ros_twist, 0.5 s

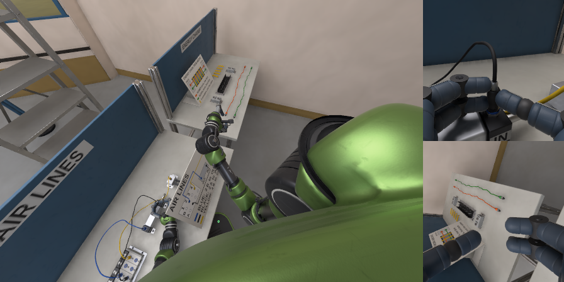R 517 -308 400, 45 -68 -57, -69 14 -71, 24, tips 0 -21 129, 12 20 130, -12 20 131. L 372 185 71, 94 34 -5, 34 -94 -5, 4, tips 0 11 126, 12 -11 131, -12 -11 132. Base. Camera 94 -31 949, 49 -24 -84, -44 -90 0

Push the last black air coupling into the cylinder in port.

right_twist: {linear: {x: 0.001, y: 0.001, z: 0.000}, angular: {x: 0.00, y: 0.00, z: 0.00}}
right_gripper: {position: 0.024}
right_thumb: {thumb_x: 0.000, thumb_y: 0.000, thumb_z: 0.000}
right_index: {index_x: 0.000, index_y: 0.000, index_z: 0.000}
right_middle: {middle_x: 0.000, middle_y: 0.000, middle_z: 0.000}
left_twist: {linear: {x: -0.054, y: -0.017, z: 0.058}, angular: {x: 0.01, y: 0.00, z: 0.02}}
left_gripper: {position: 0.025}
left_thumb: {thumb_x: 0.000, thumb_y: 0.026, thumb_z: 0.009}
left_index: {index_x: 0.000, index_y: -0.024, index_z: 0.006}
left_middle: {middle_x: 0.000, middle_y: -0.025, middle_z: 0.007}
cmd_vel: {linear: {x: 0.000, y: 0.000}, angular: {z: 0.000}}
